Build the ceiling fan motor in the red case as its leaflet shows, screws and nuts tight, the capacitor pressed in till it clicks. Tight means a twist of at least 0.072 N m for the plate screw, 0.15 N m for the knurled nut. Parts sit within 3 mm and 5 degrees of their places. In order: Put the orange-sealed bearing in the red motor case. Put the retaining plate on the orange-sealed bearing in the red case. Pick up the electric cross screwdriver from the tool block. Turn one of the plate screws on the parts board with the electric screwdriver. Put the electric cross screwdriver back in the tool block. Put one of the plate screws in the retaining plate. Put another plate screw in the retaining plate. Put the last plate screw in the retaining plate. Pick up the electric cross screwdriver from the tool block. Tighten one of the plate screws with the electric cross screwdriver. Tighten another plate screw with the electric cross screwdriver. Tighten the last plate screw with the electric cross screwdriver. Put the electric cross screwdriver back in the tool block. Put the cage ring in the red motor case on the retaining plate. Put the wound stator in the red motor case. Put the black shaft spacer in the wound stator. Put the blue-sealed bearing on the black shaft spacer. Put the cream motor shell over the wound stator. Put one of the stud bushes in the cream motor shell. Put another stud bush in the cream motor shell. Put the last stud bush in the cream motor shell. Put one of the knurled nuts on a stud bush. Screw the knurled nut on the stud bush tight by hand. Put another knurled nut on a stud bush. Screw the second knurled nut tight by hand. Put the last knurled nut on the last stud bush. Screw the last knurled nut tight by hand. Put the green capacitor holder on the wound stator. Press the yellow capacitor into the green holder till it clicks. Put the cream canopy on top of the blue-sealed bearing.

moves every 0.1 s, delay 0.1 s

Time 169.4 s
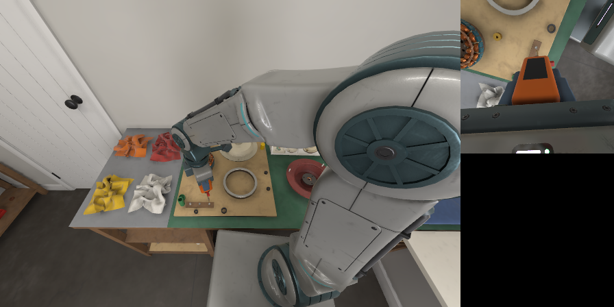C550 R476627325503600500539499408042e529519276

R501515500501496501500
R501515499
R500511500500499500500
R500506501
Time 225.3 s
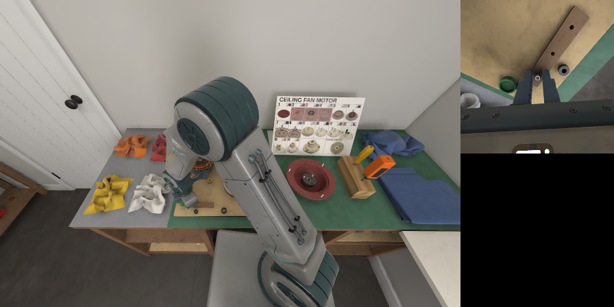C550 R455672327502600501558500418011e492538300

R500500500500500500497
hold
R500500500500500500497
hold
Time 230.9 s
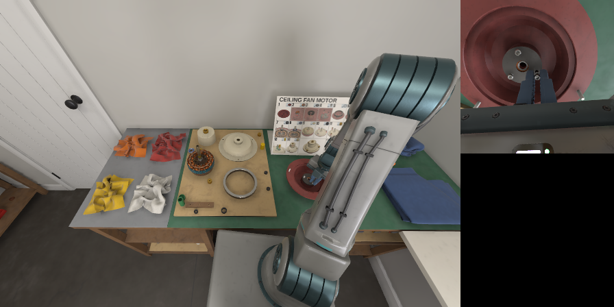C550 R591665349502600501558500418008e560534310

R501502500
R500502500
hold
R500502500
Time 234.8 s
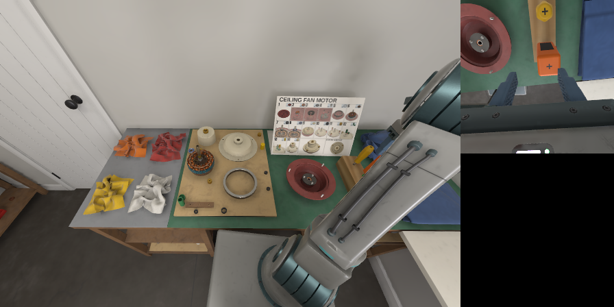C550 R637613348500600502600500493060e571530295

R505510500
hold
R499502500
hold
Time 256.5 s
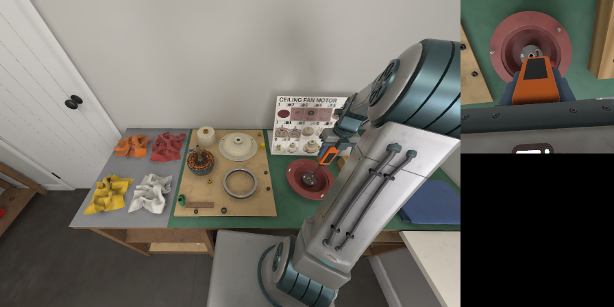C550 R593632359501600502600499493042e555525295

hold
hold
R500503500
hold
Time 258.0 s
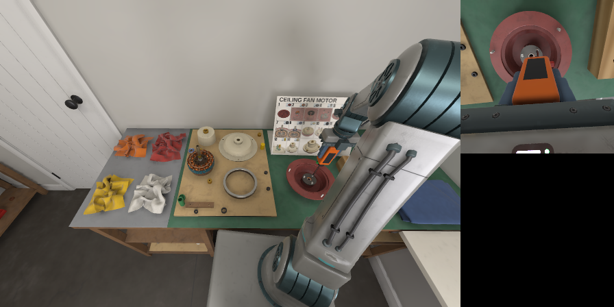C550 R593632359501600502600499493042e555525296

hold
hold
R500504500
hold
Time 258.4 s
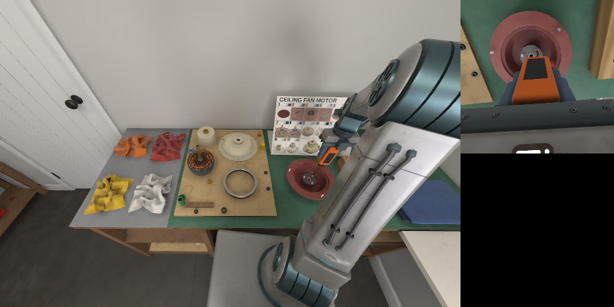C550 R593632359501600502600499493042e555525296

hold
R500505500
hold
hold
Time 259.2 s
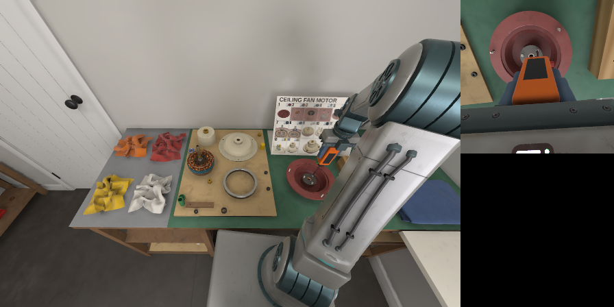C550 R593632359501600502600499493042e555525295

hold
hold
hold
hold
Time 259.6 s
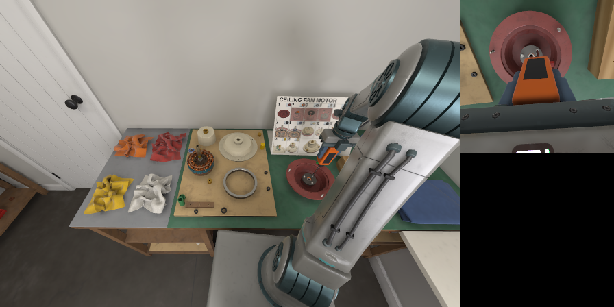C550 R593632359501600502600499493042e555525296

hold
hold
R500505500
hold
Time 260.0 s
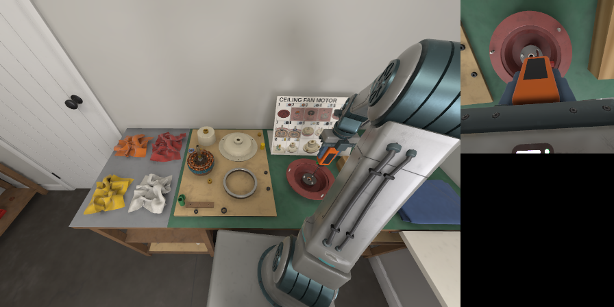C550 R593632359501600502600499493042e555525296

hold
hold
R500505499
hold
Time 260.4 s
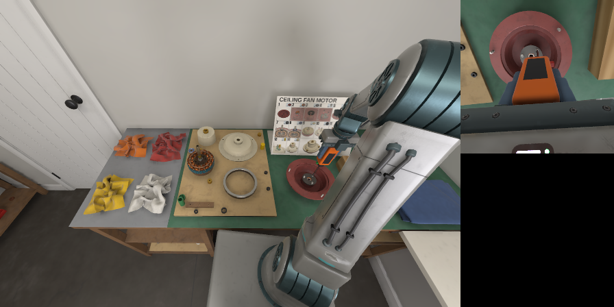C550 R593632359501600502600499493042e555526296

hold
R500505500
R500505500
hold
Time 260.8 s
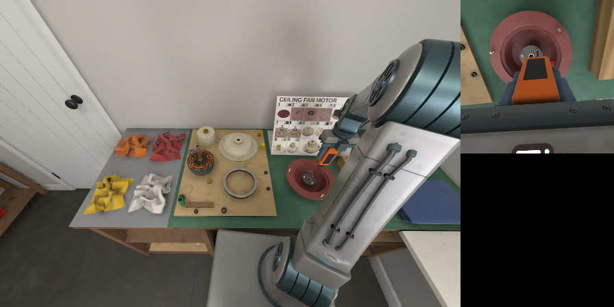C550 R593633359501600502600499493042e555525296

R500505500
hold
hold
R500504499
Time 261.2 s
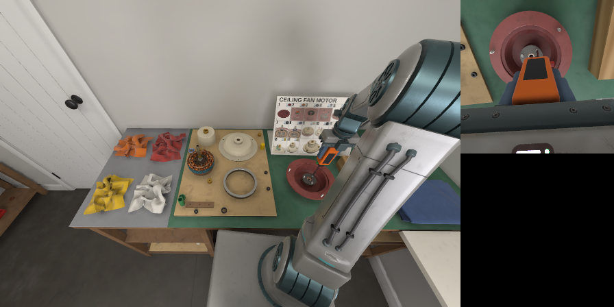C550 R593633359501600502600499493042e555526296

hold
hold
hold
hold
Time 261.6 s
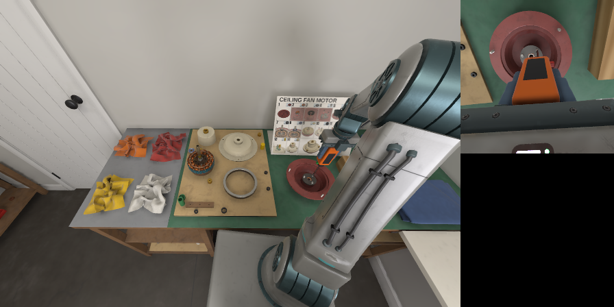C550 R593632359501600502600499493042e555525295

hold
hold
R500505500
hold
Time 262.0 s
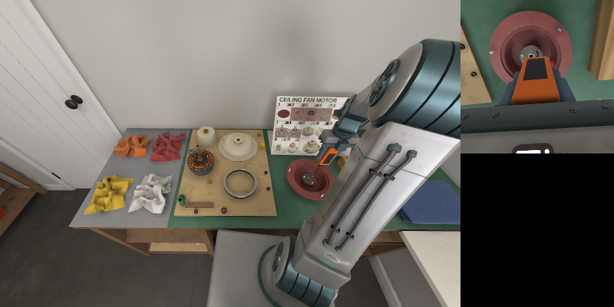C550 R593632359501600502600499493041e555525295

R500504499
hold
hold
hold
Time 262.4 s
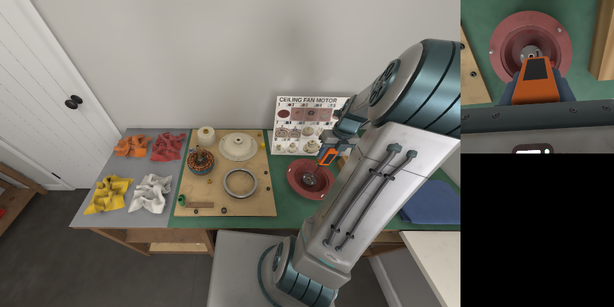C550 R593632359501600503600499494042e555525295

hold
R501504501498500501500
hold
R501505500
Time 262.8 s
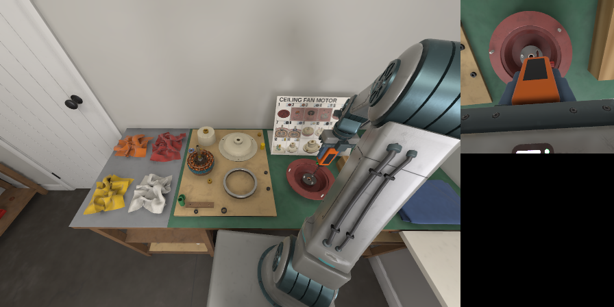C550 R593633359501600502600499494042e555526296

R499505499
R499504498
R499504498
hold
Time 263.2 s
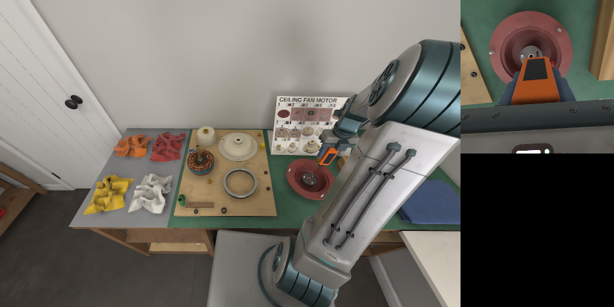C550 R593633359501600502600499494042e555526296

R500506500
R500505500
hold
R500503500
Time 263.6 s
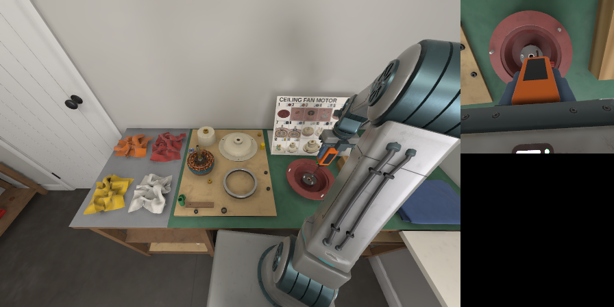C550 R593633359500600502600500494042e556526296

R500504500
hold
R500504500
hold
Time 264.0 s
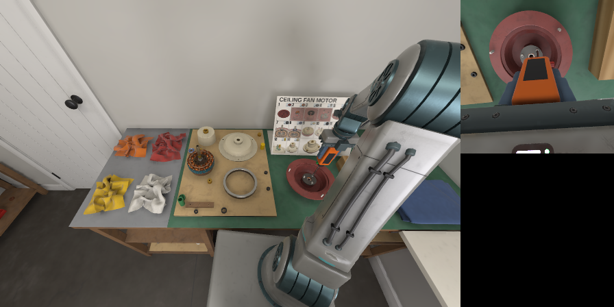C550 R593633360500600501600500493042e556526296

hold
hold
hold
hold
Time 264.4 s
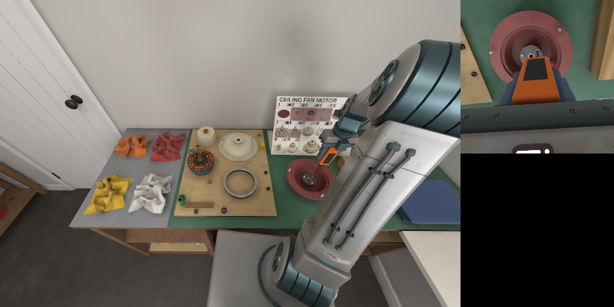C550 R593633359500600501600500493042e556526296

R500503500
hold
hold
R500504500
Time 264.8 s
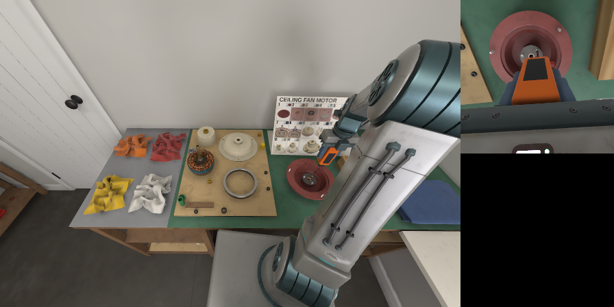C550 R593633360500600501600500493042e556526296

R500504500
hold
hold
hold
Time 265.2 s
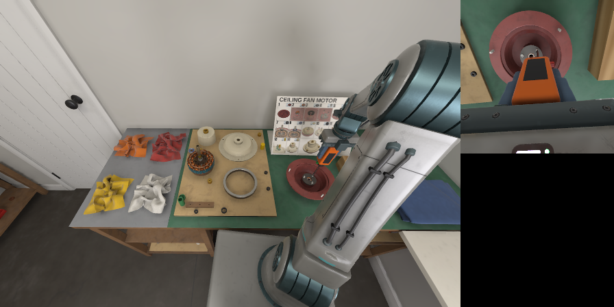C550 R593633360500600501600500494042e556526296

hold
hold
hold
hold
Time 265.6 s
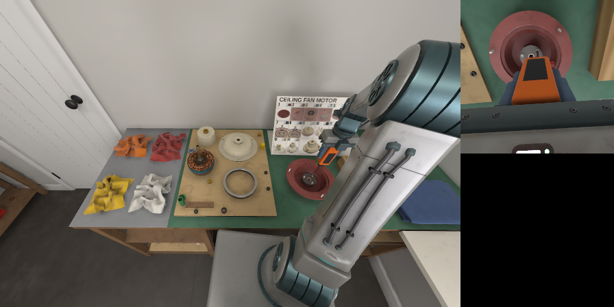C550 R593633360500600501600500494042e556526296

R500504500
hold
R500504500
hold
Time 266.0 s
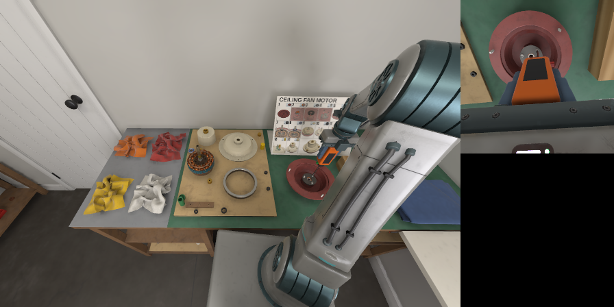C550 R593633360500600501600500494042e556526296

hold
R500503500
hold
hold
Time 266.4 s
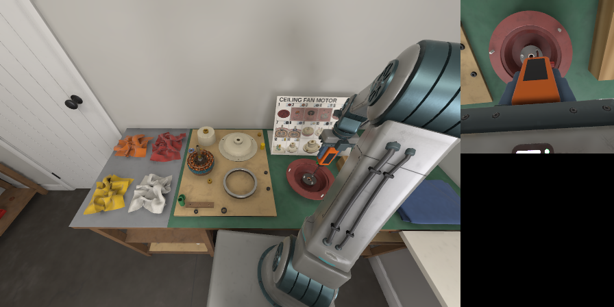C550 R593633360500600501600500494042e556526296

hold
hold
hold
hold
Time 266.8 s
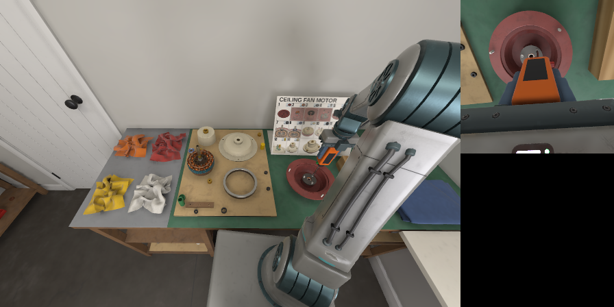C550 R593633360500600501600500494042e556526296

R501504500
hold
R500503501
R500503500
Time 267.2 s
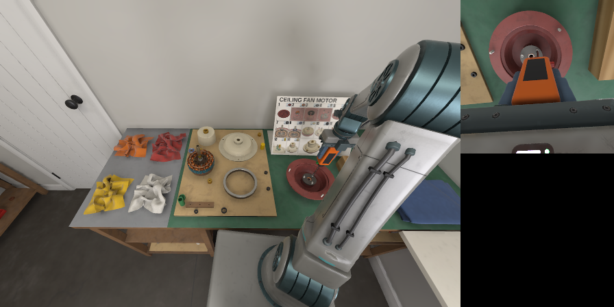C550 R594633360500600501600500493042e556526297

hold
hold
hold
hold
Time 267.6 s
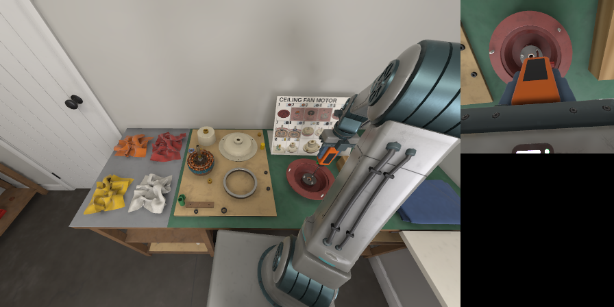C550 R593633360500600502600500493042e556526296

hold
hold
R500504500
hold
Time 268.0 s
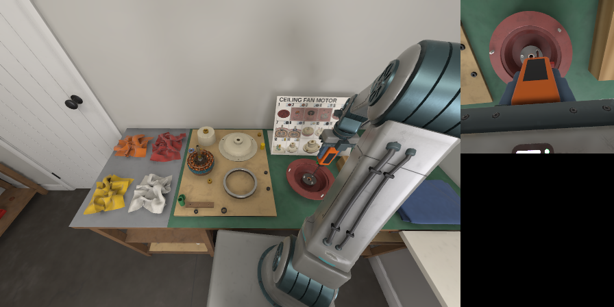C550 R593633360500600502600500493041e556526296

hold
hold
hold
R501504499
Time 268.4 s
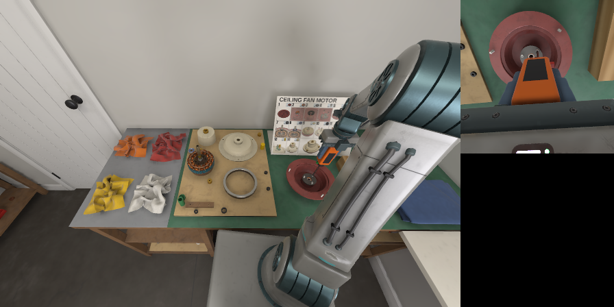C550 R593633360500600501600500494042e556526296

hold
hold
R500504500
hold
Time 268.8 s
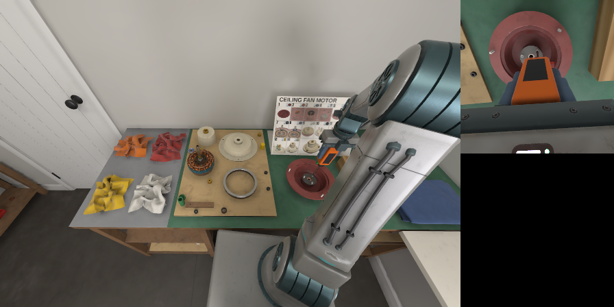C550 R593633360500600502600500494042e556526296

hold
R501503499
hold
hold
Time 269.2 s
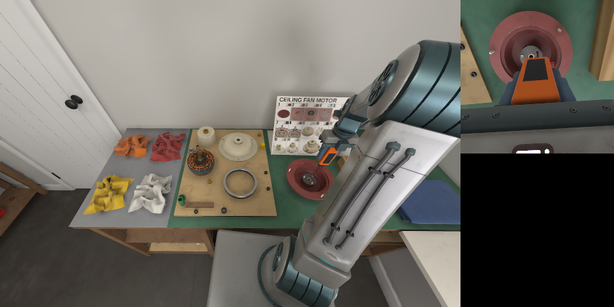C550 R593633360500600502600500494042e556526296

R500504500
hold
hold
hold
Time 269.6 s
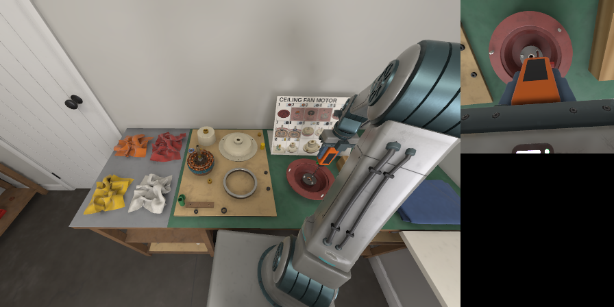C550 R593633360500600501600500494042e556526296

hold
hold
hold
R500504499
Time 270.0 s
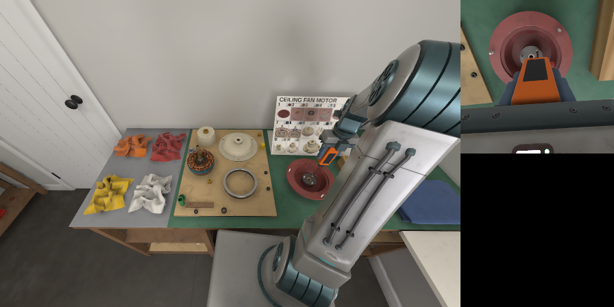C550 R593633360500600502600500493042e556526296

hold
R500504500
hold
hold
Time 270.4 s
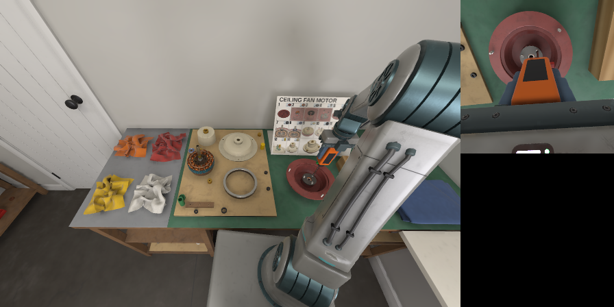C550 R593633360500600502600500493041e556526296

R501503499
hold
hold
R500502499
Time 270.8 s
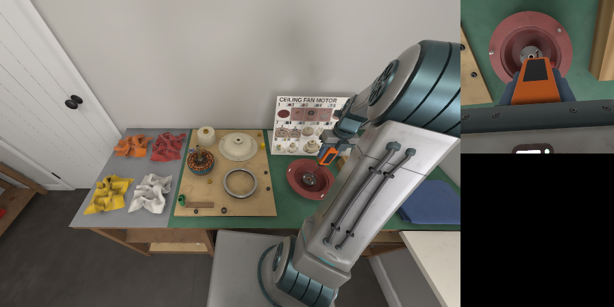C550 R594633360500600502600500493042e556526296

R500503499
hold
R500504500
hold
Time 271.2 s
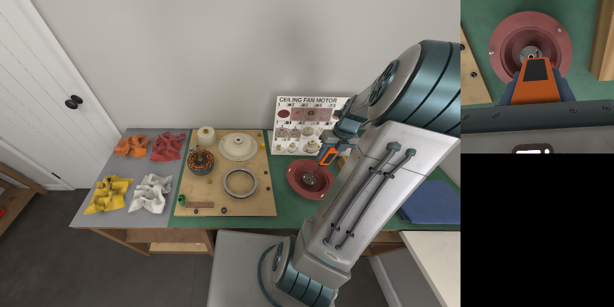C550 R594633360500600502600500493042e556526296

hold
R500504499
hold
hold
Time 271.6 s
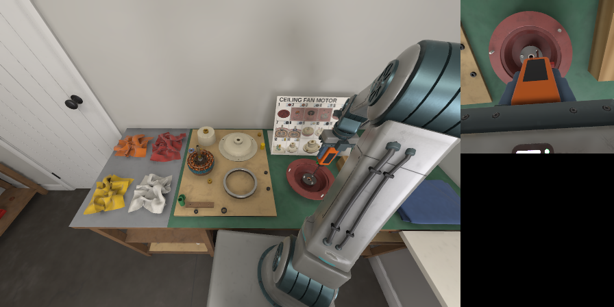C550 R593633360500600502600500494042e556526297

R500503500
hold
hold
R500505499
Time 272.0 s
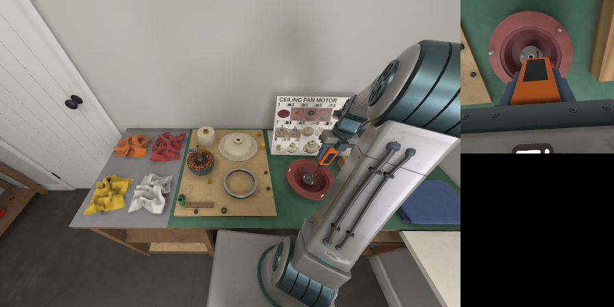C550 R593633360500600502600500494042e556526296

hold
R500503500
hold
hold
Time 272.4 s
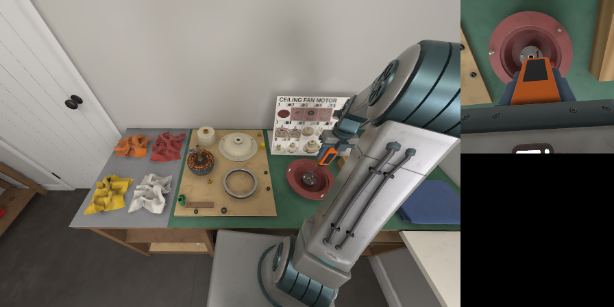C550 R593633360500600502600500494042e556526296

R500504499
hold
hold
hold
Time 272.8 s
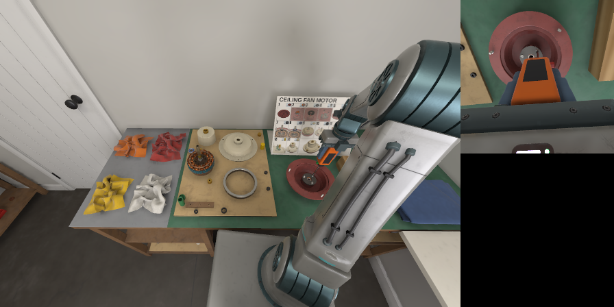C550 R593633360500600502600500494042e556526296

hold
hold
hold
hold
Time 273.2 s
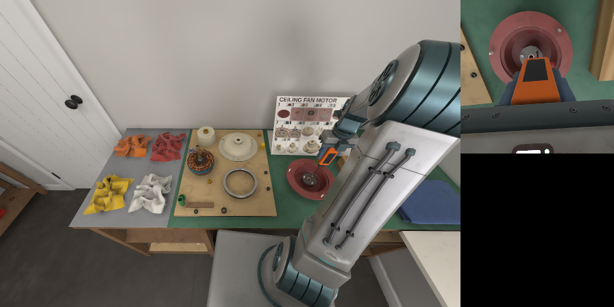C550 R593633360500600502600500493042e556526296

R500504500
hold
R500504500
R500503499
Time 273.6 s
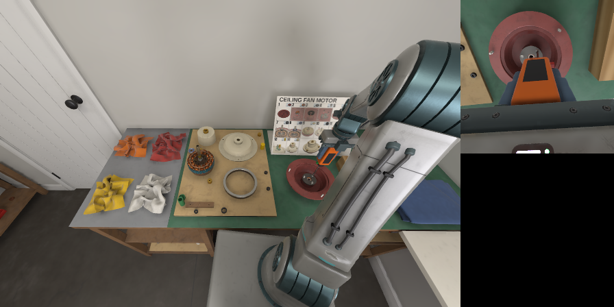C550 R593633360500600501600500493042e556526297

hold
hold
R500503500
hold
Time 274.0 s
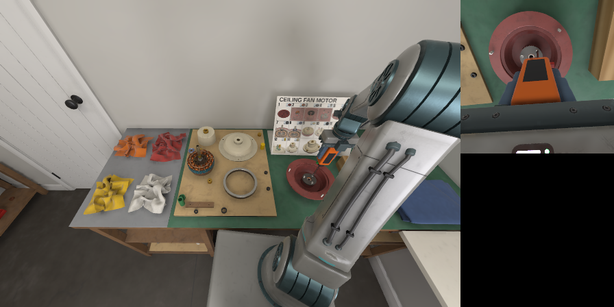C550 R593633360500600502600500493042e556526296

R500503499
hold
hold
R500504500
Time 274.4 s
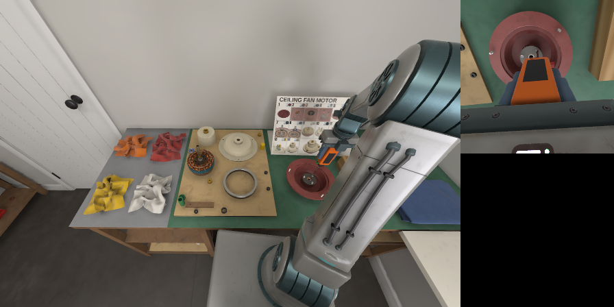C550 R593633360500600502600500493042e556526296

hold
hold
hold
hold
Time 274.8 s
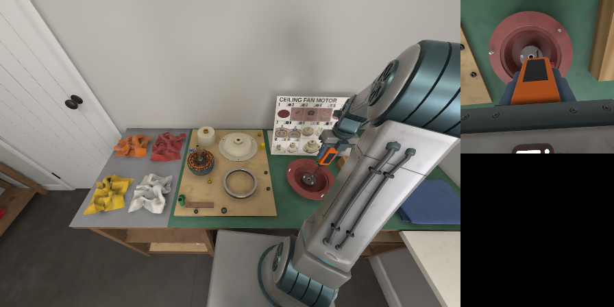C550 R593633360500600502600500493042e556526296

hold
hold
R500504499
hold
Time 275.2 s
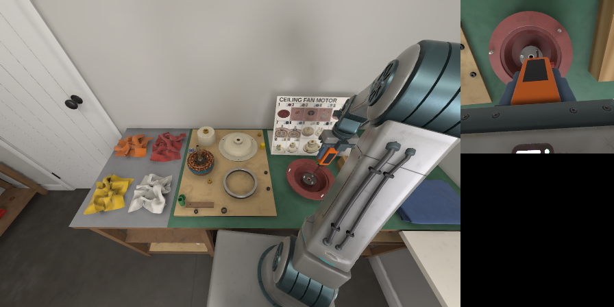C550 R593633360500600502600500494042e556526296

R500504500
hold
hold
hold
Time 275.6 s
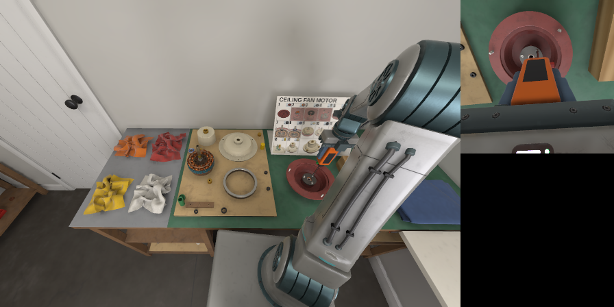C550 R593634360500600502600500494042e556526296

hold
hold
hold
R500504499
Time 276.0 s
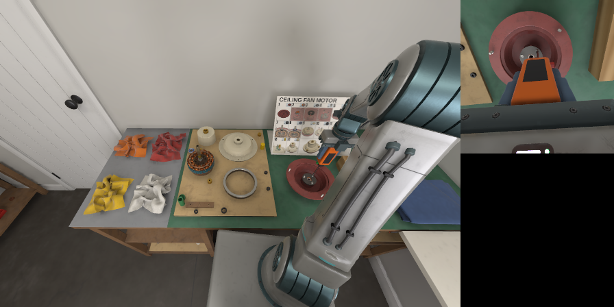C550 R593634360500600502600500494042e556526297

hold
R500504500
hold
hold
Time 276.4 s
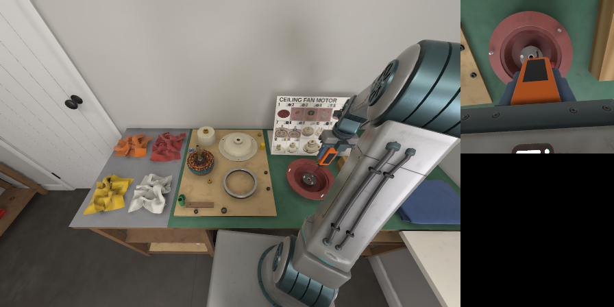C550 R593634360500600502600500494042e556526296

R500503499
hold
hold
hold
